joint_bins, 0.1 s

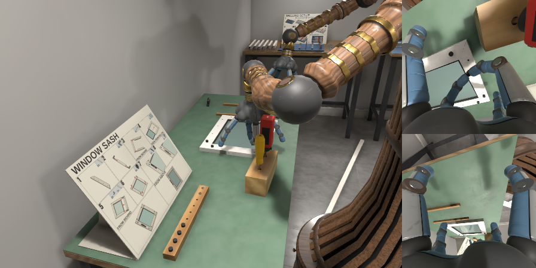R joints 103 81 -121 118 85 -55 -101, 418 -483 79, 12 32 -94, -42 87 25, 195, tips 0 -109 179, 110 0 179, 0 110 179, -110 0 179. L joints 44 64 -109 116 58 -86 4, 523 93 65, 1 0 -100, -29 96 0, 7, tips 0 13 162, 122 0 174, 0 -14 162, -121 0 174. Torso joints 468. Base. Camera 442 1147 653, 23 -86 -46, -97 -23 -6

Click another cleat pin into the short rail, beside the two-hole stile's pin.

128 128 128 128 128 128 128 255 128 128 128 128 128 128 128 128 128 128 128 128 128 129 125 128 127 130 121 0 128 128 128 128 128 128 128 128 128 128 128 128 128 128 128 128
